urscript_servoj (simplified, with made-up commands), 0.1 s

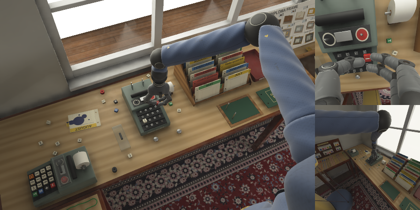R joints 89 43 -122 85 -57 2 -107, 799 -390 115, -1 0 -100, -50 -86 1, 7, tips 0 -18 159, 15 16 161, -15 8 159. Torso joints 910. Base. Camera 236 199 1357, 38 -39 -84, -68 -73 3
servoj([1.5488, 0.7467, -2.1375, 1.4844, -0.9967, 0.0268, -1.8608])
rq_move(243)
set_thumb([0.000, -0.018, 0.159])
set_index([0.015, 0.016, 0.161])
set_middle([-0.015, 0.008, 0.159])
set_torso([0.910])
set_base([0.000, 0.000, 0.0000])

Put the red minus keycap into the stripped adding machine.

servoj([1.5378, 0.7280, -2.1422, 1.4602, -0.9845, 0.0344, -1.9008])
rq_move(255)
set_thumb([0.000, -0.014, 0.157])
set_index([0.015, 0.010, 0.159])
set_middle([-0.015, 0.008, 0.158])
set_base([0.000, 0.000, 0.0002])
